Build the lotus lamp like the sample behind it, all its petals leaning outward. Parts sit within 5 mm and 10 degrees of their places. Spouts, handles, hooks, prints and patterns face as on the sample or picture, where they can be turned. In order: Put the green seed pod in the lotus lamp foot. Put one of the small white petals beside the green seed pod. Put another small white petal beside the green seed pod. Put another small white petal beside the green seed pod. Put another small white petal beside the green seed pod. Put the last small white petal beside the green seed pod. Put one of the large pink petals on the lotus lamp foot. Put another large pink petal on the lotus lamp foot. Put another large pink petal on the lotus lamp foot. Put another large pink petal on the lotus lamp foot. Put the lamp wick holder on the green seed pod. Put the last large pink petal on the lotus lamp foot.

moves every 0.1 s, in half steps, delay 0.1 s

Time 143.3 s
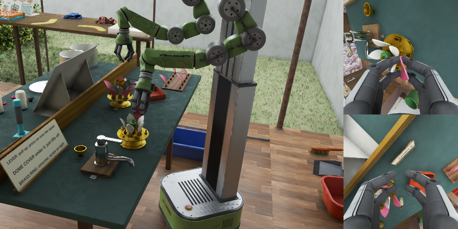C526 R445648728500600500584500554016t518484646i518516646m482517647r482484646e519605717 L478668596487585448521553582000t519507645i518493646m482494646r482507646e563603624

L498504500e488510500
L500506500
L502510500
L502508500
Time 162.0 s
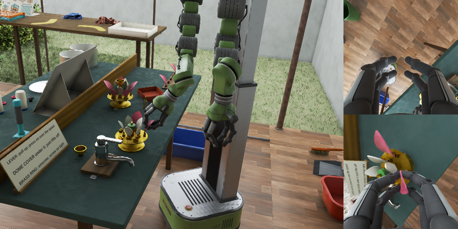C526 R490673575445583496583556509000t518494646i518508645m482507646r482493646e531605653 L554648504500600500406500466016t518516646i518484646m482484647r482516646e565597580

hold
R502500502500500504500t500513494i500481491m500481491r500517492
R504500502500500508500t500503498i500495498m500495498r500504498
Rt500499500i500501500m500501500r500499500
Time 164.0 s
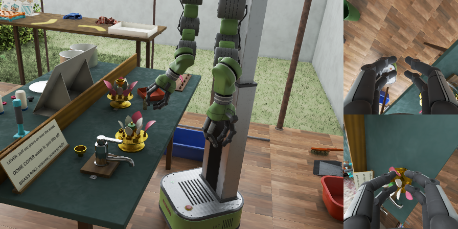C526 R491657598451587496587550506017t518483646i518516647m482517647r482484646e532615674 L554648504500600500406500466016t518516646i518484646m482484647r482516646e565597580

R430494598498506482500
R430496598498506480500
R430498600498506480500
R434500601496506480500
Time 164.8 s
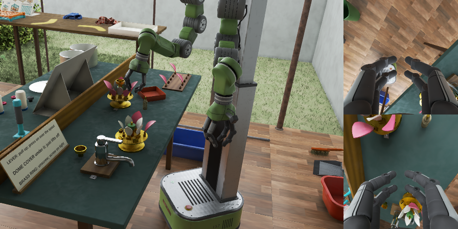C526 R466656639478597493598522497017t518483646i518516647m482517647r482484646e525619700 L554648504500600500406500466016t518516646i518484646m482484647r482516646e565597579

R457504611497506476500
R463504613497504476500
R469506615496504478500
R473506615496504478500
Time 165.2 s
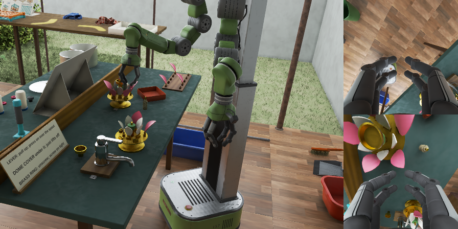C526 R459657661495599489600504494017t518483646i518516647m482517647r482484646e524618707 L554648504500600500406500466016t518516646i518484646m482484647r482516646e565597579

R477508618496504478500
R481508618496504480500
R485510618498504482500
R491510618500502482500
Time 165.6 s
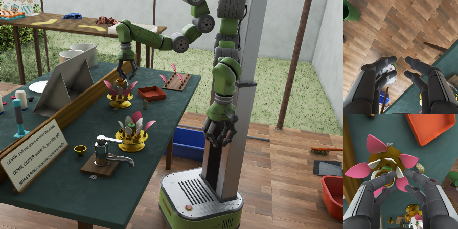C526 R455659685509598485599489491017t518483646i518516647m482517647r482484646e523615711 L554648504500600500406500466016t518516646i518484646m482484647r482516646e565597579

R497510618500502482500
R501510618500502482500
R507512618500502482500
R513512618500502484500
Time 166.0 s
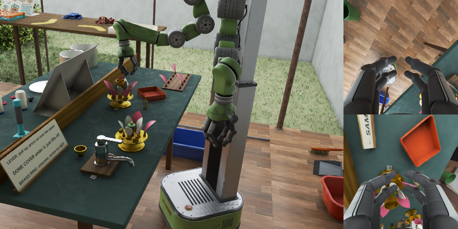C526 R455661709522596483597476490017t518483646i518516647m482517647r482484646e519609715 L554648504500600500406500466016t518516646i518484646m482484647r482516646e565597579

R517512618500502484500
R521512617502502484500
R527512617502500484500
R531512615502500486500
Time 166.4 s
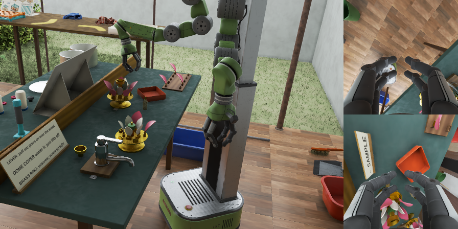C526 R460663732532593481593466488017t518483646i518516647m482517647r482484646e514603721 L554648504500600500406500466016t518516646i518484646m482484647r482516646e565597579

R535512613502500488500
R540512611504500488500
R544512609504500488500
R546512609504500488500e481478544 Le500502500
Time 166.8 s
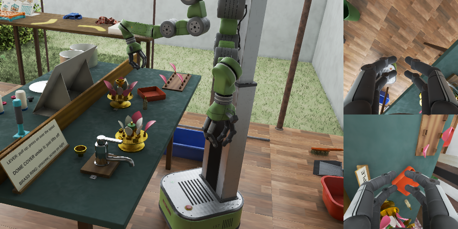C526 R468666754540590480590458487017t518483646i518516647m482517647r482484646e511600728 L554648504500600500406500466016t518516646i518484646m482484647r482516646e565597579

R550512607504502488500
R552510605506500488500
R556514603506500490500e495506542
R558512603506500490500e497514544 Le500502500
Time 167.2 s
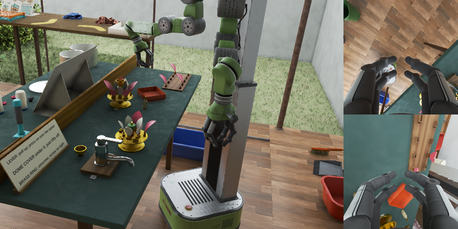C526 R479668775546586481586451486017t518483646i518516647m482517647r482484646e508596738 L554648504500600500406500466016t518516646i518484646m482484647r482516646e565597579

R560512601506500490500
R560512601506500492500
R562514601506500492500
R562516599506500492500
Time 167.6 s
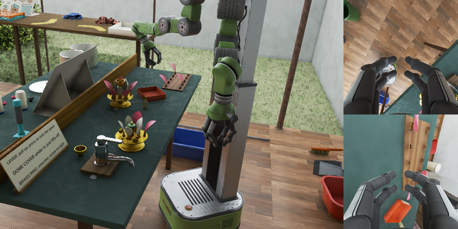C526 R492671795551584482583446483017t518483646i518516647m482517647r482484646e508598748 L554648504500600500406500466016t518516646i518484646m482484647r482516646e565597579

R562518597506500492500
R564520593506500492500
R560522583506498494500
R556524571506498494500
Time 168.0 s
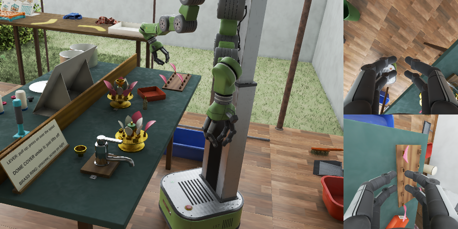C526 R506675814555582483579442481017t518483646i518516647m482517647r482484646e508599760 L554648504500600500406500466016t518516646i518484646m482484647r482516646e565597579

R549526547
R541526525
R532526507504498500500
R524522501
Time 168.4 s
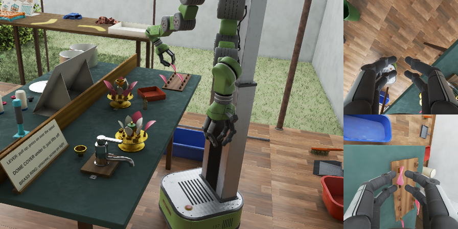C526 R516680822557581484578441481017t518483646i518516647m482517647r482484646e511601767 L554648504500600500406500466016t518516646i518484646m482484647r482516646e565597579

R518516498
R514512498
R508508498
R504504500
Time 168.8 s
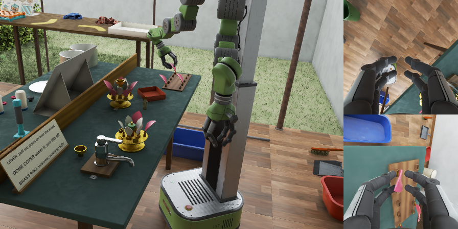C526 R519684821557581485578441480017t518483646i518516647m482517647r482484646e513603766 L554648504500600500406500466016t518516646i518484646m482484647r482516646e565597579

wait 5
R502500500
hold
hold
R504500500i500499500
R506502500t500505500i500494500m500495500r500505500
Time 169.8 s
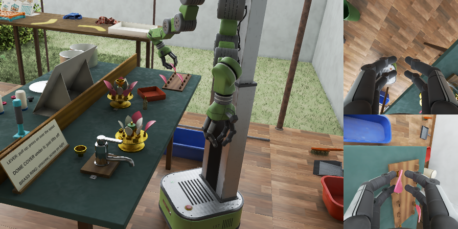C526 R519684821557581486578441480017t518483646i518516647m482517647r482484646e513604765 L554648504500600500406500466016t518516646i518484646m482484647r482516646e565597579

R506502500500500498500
R504502500t500505500i500494500m500495500r500505500
Rt500505500i500494500m500495500r500505500
R502500500t500505500i500494500m500495500r500505500
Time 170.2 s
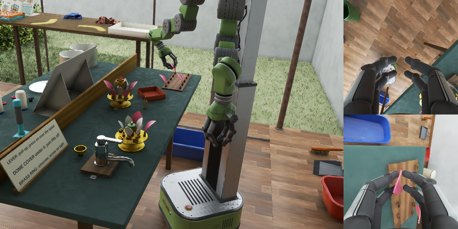C526 R520684821558580485578440480005t518489646i518510647m482512647r482489647e513604765 L554648504500600500406500466016t518516646i518484646m482484647r482516646e565597579

R502498500t500505500i500495499m500495500r500505500
R502492500t500499500i500499499m500497500r500505500
R502482500t500507496i500487494m500489495r500511495
R500464500t500515492i500476487m500479488r500521488
